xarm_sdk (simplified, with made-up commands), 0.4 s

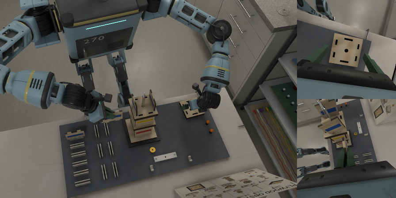R 476 -90 308, 7 56 -82, 99 -12 1, 5. L 438 354 67, -42 3 -91, 8 100 0, 110. Base. Camera 984 -207 1250, -47 25 -84, 38 92 7
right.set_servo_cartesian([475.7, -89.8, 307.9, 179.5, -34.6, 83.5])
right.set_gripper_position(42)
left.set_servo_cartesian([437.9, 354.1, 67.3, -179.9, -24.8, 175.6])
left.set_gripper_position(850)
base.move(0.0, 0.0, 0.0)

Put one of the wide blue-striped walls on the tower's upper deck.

right.set_servo_cartesian([494.2, -4.4, 346.0, 179.6, -34.8, 83.5])
right.set_gripper_position(0)
left.set_servo_cartesian([437.3, 354.0, 66.3, -179.9, -24.9, 175.6])
base.move(-0.1, 0.0, 0.0)
